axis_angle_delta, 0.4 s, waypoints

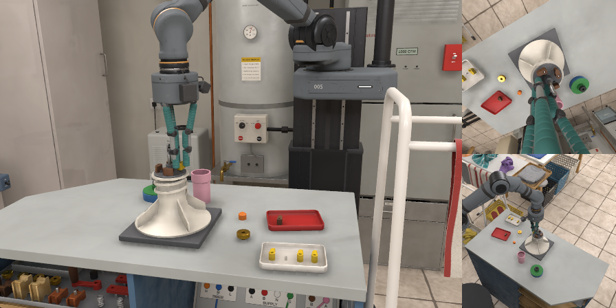R 551 -316 168, 0 0 -100, 28 -96 0, 13. Camera 1385 13 436, -93 -23 -28, -24 97 -2

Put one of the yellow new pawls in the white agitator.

position: 0.0 0.0 -0.6; gripper: 1.0
